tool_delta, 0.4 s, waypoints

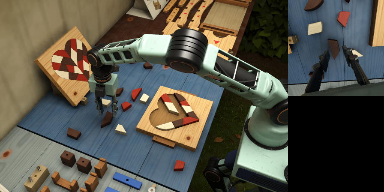R -141 869 772, 1 100 0, 97 -1 -23, 44. Base. Camera 1735, 1 71 70, 100 -1 0

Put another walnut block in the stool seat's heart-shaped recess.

R500496531501499500500 B500500500
